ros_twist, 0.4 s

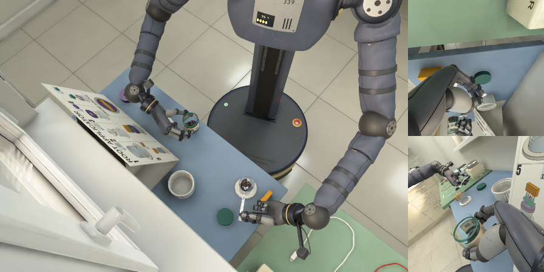R 337 -207 73, -33 85 -42, 94 35 -3, 53, tips 15 7 125, 23 74 125, 6 74 125, -10 43 56, -22 41 51. L 588 59 87, 17 -98 -7, 15 -5 99, 0, tips 15 -41 124, 24 -52 126, 7 -53 125, -10 -43 56, -22 -42 51. Base. Camera 809 60 1144, -38 -17 -91, -31 95 -5

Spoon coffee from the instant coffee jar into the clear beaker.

right_twist: {linear: {x: 0.001, y: -0.004, z: -0.005}, angular: {x: -0.01, y: -0.03, z: 0.01}}
right_gripper: {position: 0.038}
right_thumb: {thumb_x: 0.000, thumb_y: 0.000, thumb_z: 0.000}
right_index: {index_x: 0.000, index_y: 0.000, index_z: 0.000}
right_middle: {middle_x: 0.000, middle_y: 0.000, middle_z: 0.000}
right_ring: {ring_x: 0.000, ring_y: 0.000, ring_z: 0.000}
right_little: {little_x: 0.000, little_y: 0.000, little_z: 0.000}
left_twist: {linear: {x: 0.000, y: 0.000, z: 0.000}, angular: {x: 0.00, y: 0.00, z: 0.00}}
left_gripper: {position: 0.000}
left_thumb: {thumb_x: 0.000, thumb_y: 0.000, thumb_z: 0.000}
left_index: {index_x: 0.000, index_y: 0.000, index_z: 0.000}
left_middle: {middle_x: 0.000, middle_y: 0.000, middle_z: 0.000}
left_ring: {ring_x: 0.000, ring_y: 0.000, ring_z: 0.000}
left_little: {little_x: 0.000, little_y: 0.000, little_z: 0.000}
cmd_vel: {linear: {x: 0.000, y: 0.000}, angular: {z: 0.000}}
